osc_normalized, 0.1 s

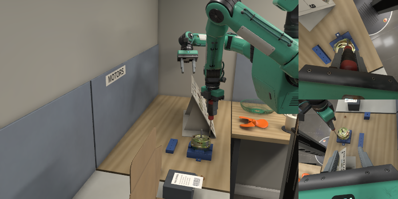R 434 -316 1214, 0 67 -74, 100 0 0, 50. L 339 -102 1060, -6 -3 -100, -54 84 1, 29. Base. Camera 660 1187 1563, -1 -95 -32, -100 1 0

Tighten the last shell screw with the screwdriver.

[0.000, 0.000, 0.000, 0.000, 0.000, 0.000, 0.09, -0.001, 0.004, -0.023, 0.001, 0.001, -0.046, 0.99, 0.000, 0.000, 0.000]
